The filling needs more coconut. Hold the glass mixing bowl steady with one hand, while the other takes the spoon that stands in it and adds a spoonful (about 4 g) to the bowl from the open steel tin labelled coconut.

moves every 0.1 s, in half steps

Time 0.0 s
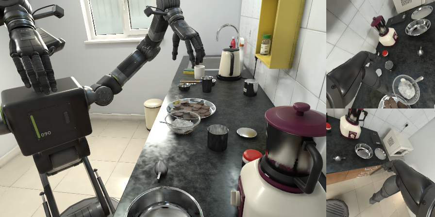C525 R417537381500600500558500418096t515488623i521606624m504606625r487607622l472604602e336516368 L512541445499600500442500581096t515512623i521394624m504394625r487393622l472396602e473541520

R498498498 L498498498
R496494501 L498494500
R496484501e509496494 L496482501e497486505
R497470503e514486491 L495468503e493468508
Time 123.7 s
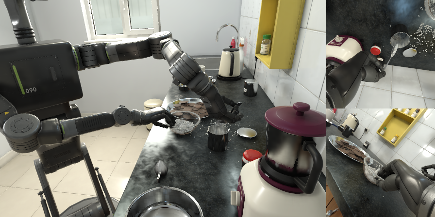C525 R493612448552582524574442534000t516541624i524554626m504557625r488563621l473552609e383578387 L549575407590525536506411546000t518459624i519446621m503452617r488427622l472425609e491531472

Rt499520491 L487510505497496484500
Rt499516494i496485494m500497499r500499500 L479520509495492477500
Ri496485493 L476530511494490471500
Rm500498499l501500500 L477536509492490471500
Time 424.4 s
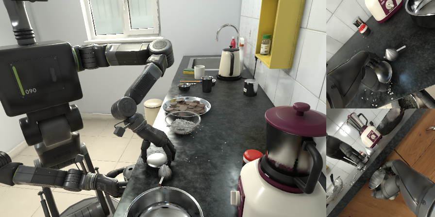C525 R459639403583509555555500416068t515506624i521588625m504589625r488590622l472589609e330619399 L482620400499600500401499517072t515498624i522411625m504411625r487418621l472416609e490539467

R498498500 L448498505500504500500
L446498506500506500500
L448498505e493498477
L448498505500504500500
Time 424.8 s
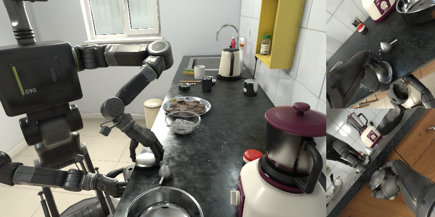C525 R459639403583509555555500416068t515506624i521588625m504589625r488590622l472589609e331618399 L472620401499600500402499520072t515498624i522411625m504411625r487418621l472416609e489540463

L448498507
L449500509
L448498507
L448498507
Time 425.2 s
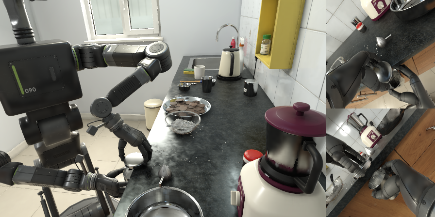C525 R459639403583509555555500416068t515506624i521588625m504589625r488590622l472589609e331617398 L460620402499600500402499521072t515498624i522411625m504411625r487418621l472416609e488541458

L457498507
L466498505
L486492501
L504486499
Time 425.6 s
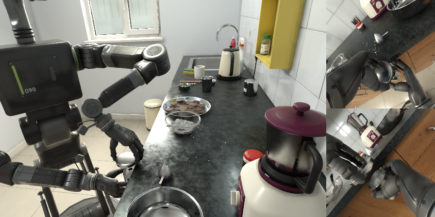C525 R459639403583509555555500416068t515506624i521588625m504589625r488590622l472589609e331617398 L454620403499600500402499521072t515498624i522411625m504411625r487418621l472416609e486542454

L530488496
L553494490
L575496488500498500500
L585496485
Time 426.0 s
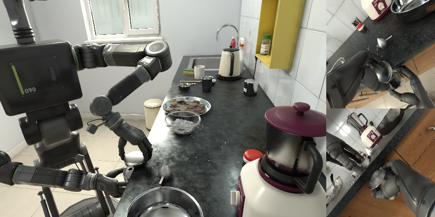C525 R459639403583509555555500416068t515506624i521588625m504589625r488590622l472589609e331617398 L464619401499600500402499521072t515498624i522411625m504411625r487418621l472416609e488540460

L579498487500496500500
L565498490500494500500
L538496494
hold
